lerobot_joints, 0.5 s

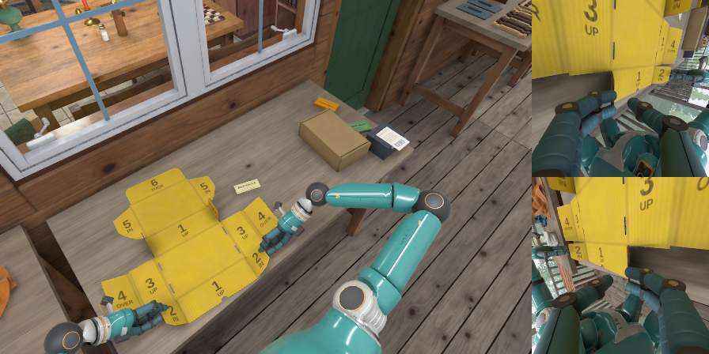R joints 92 113 -63 128 -33 47 -69, 408 -196 74, 5 75 -66, -4 -66 -75, 16, tips 0 -19 145, 12 14 145, -12 15 145. L joints 81 97 -44 122 -44 55 -58, 432 152 74, -4 -75 -65, -4 -65 76, 14, tips 0 19 146, 12 -13 144, -12 -13 144. Torso joints 270. Base. Camera 75 113 1006, 47 -40 -79, -61 -79 4
{"right_j1.pos": 92.3, "right_j2.pos": 112.8, "right_j3.pos": -62.9, "right_j4.pos": 128.4, "right_j5.pos": -32.7, "right_j6.pos": 47.4, "right_j7.pos": -68.8, "right_grip.pos": 13, "right_thumb_x.pos": 0.0, "right_thumb_y.pos": -18.8, "right_thumb_z.pos": 145.2, "right_index_x.pos": 11.5, "right_index_y.pos": 14.1, "right_index_z.pos": 144.7, "right_middle_x.pos": -11.5, "right_middle_y.pos": 14.9, "right_middle_z.pos": 144.6, "left_j1.pos": 81.4, "left_j2.pos": 97.0, "left_j3.pos": -43.5, "left_j4.pos": 122.1, "left_j5.pos": -43.7, "left_j6.pos": 54.8, "left_j7.pos": -58.2, "left_grip.pos": 11, "left_thumb_x.pos": 0.0, "left_thumb_y.pos": 18.6, "left_thumb_z.pos": 145.6, "left_index_x.pos": 11.5, "left_index_y.pos": -12.9, "left_index_z.pos": 143.8, "left_middle_x.pos": -11.5, "left_middle_y.pos": -12.8, "left_middle_z.pos": 143.9, "t1.pos": 269.6, "forward.pos": 0.0, "left.pos": 0.0, "turn_left.pos": 0.0}

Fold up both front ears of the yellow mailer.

{"right_j1.pos": 92.5, "right_j2.pos": 106.9, "right_j3.pos": -62.1, "right_j4.pos": 131.0, "right_j5.pos": -30.4, "right_j6.pos": 39.3, "right_j7.pos": -67.4, "right_grip.pos": 14, "right_thumb_x.pos": 0.0, "right_thumb_y.pos": -19.0, "right_thumb_z.pos": 145.3, "right_index_x.pos": 11.5, "right_index_y.pos": 16.5, "right_index_z.pos": 147.1, "right_middle_x.pos": -11.5, "right_middle_y.pos": 15.7, "right_middle_z.pos": 147.1, "left_j1.pos": 82.7, "left_j2.pos": 90.6, "left_j3.pos": -43.9, "left_j4.pos": 124.4, "left_j5.pos": -44.6, "left_j6.pos": 48.2, "left_j7.pos": -54.0, "left_grip.pos": 14, "left_thumb_x.pos": 0.0, "left_thumb_y.pos": 18.8, "left_thumb_z.pos": 145.7, "left_index_x.pos": 11.5, "left_index_y.pos": -16.3, "left_index_z.pos": 147.0, "left_middle_x.pos": -11.5, "left_middle_y.pos": -16.6, "left_middle_z.pos": 147.0, "t1.pos": 269.2, "forward.pos": 0.1, "left.pos": 0.0, "turn_left.pos": 0.0}
